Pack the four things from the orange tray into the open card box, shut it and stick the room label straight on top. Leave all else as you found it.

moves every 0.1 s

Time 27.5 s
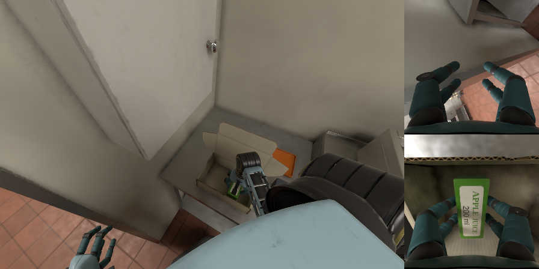C550 R540676317500600499413500550042t519471631i519529631m481529631r481471631e553616242 L420650266495558582503582442040t519528631i519472631m481472631r481528631e392572168 E469550

R501516500
R501511500t500510498i500485496m500484496r500515497
R501507499t500503499i500495499m500495499r500505499
Rt500499500i500501500m500501500r500499500
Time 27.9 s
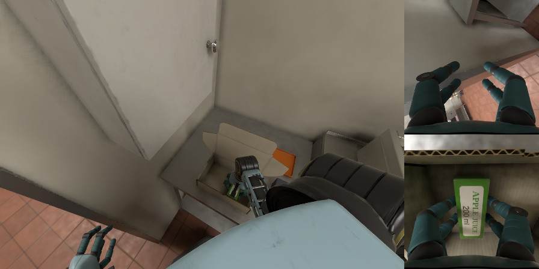C550 R540681317500600500413500550043t519471631i519530631m481529631r481470631e553617243 L420650266495558582503582442040t519528631i519472631m481472631r481528631e392572168 E469550

Rt500497500i500503500m500503500r500497500
Rt500495500i500505500m500505500r500495500
Rt500494500i500506500m500506500r500494500
Ri500504500
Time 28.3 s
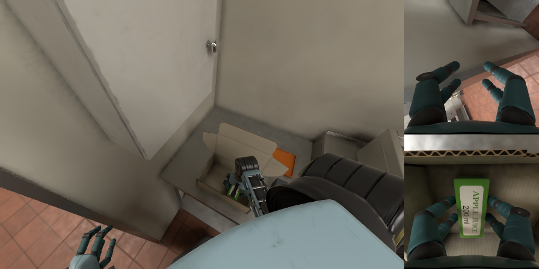C550 R540681317500600500413500550052t519466631i519534631m481534631r481466631e553616242 L420650266495558582503582442040t519528631i519472631m481472631r481528631e392572168 E469550

Rt500498500m500503500r500498500
Rm500501500
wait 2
R501485500
R501469500e497500498
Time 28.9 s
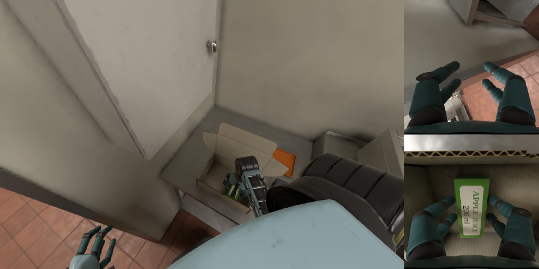C550 R540680317500600500413500550056t519464631i519536631m481536631r481464631e553616242 L420650266495558582503582442040t519528631i519472631m481472631r481528631e392572168 E469550

R501451500
R502442499500499500500t500494500i500506500m500506500r500494500
R509443496500497500500t500490500i500510500m500510500r500490500
R519452491500493500500m500509500r500491500
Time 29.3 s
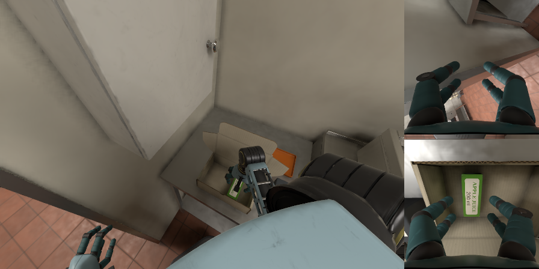C550 R541662317500600501413499549065t519459631i519540631m481540631r481460631e554616242 L420650266495558582503582442040t519528631i519472631m481472631r481528631e392572169 E469550

R536471483499487500500t500495500
R550487476499481499500e531482475
R559499471499478499500e534475467
R561502470500477500500e534470465
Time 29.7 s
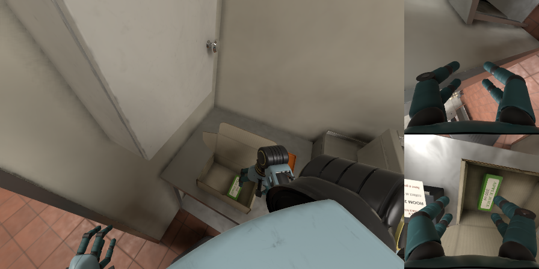C550 R555655310500600500405500531076t519454631i519546631m481546631r481454631e563611234 L420650266496558582503582442040t519528631i519472631m481472631r481528631e392572168 E469550

R561503470500477500500e532467466
R560503472500476500500e530465471
R558503480500476499500e528469480
R555503490500477499500e522480492
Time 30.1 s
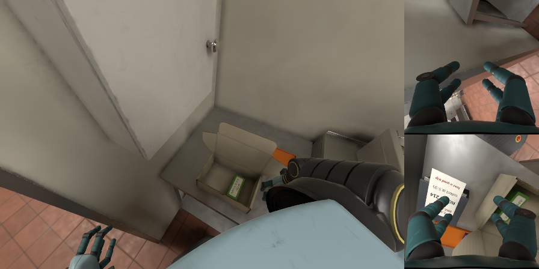C550 R575656300499600500400499503076t519454631i519546631m481546631r481454631e573600224 L420650266495558582503582443040t519528631i519472631m481472631r481528631e392572169 E469550

R552502499500477499500e517491502
R549502506500477499500e520495509
R545502519500477499500e528498521
R541501532500477499500e535499532
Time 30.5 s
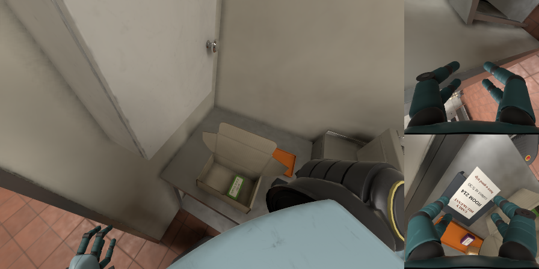C550 R593657301499600500403499475076t519454631i519546631m481546631r481454631e581597226 L420650266496558582503582442040t519528631i519472631m481472631r481528631e392572169 E469550

R538501544500477499500e537501543
R536501550500477499500
R534501555501477499500
R532501558501477499500
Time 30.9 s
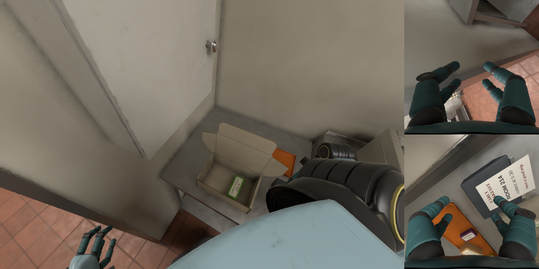C550 R605658317499600499414499450076t519454631i519546631m481546631r481454631e593597242 L420650266495558582503582442040t519528631i519472631m481472631r481528631e391572168 E469550

R530502560501477499500
R529504560501477499500
R528505561501477499500
R527506559501477499500
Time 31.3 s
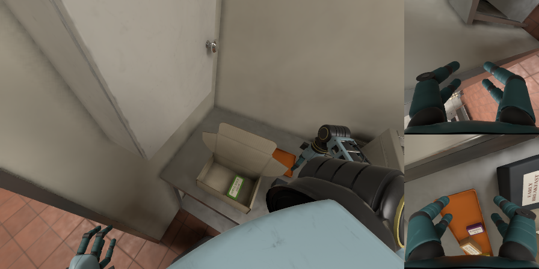C550 R616659338499600499431499428076t519454631i519546631m481546631r481454631e601594264 L420650266496558582503582442040t519528631i519472631m481472631r481528631e391572168 E469550

R524505554501480499500
R520504544501483499500
R512502528501489499500
R506500513
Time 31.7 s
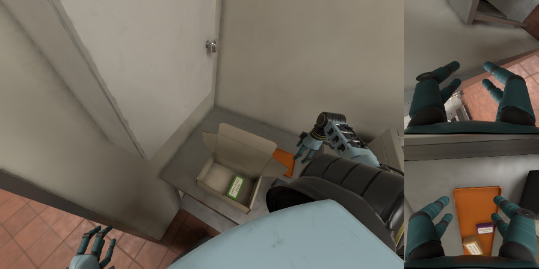C550 R623661354499600499448499414076t519454631i519546631m481546631r481454631e602590282 L420650265495558581503582442040t519528631i519472631m481472631r481528631e391572168 E469550

hold
hold
hold
hold
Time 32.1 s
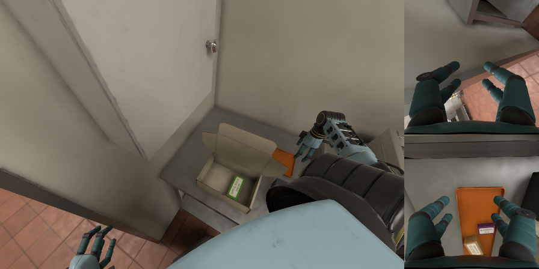C550 R624661355500600500449500414076t519454631i519546631m481546631r481454631e602590284 L420650266495558582503582442040t519528631i519472631m481472631r481528631e391572168 E469550

hold
R499500499
R498499498
hold
hold
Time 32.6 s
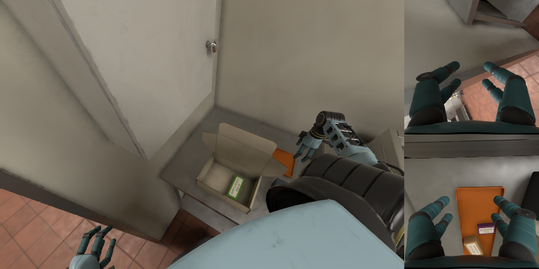C550 R623661355500600500449500414076t519454631i519546631m481546631r481454631e602590283 L420650265495558582503582442040t519528631i519472631m481472631r481528631e391572168 E469550

hold
hold
Re506491501
Re512479502
Re517468505
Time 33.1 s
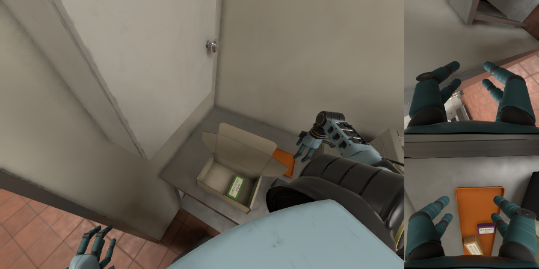C550 R623661355500600500449500414076t519454631i519546631m481546631r481454631e604587283 L420650265495558582503582442040t519528631i519472631m481472631r481528631e391572168 E469550

R500499499e517462509
Re514461511
Re510461514
Re506463516
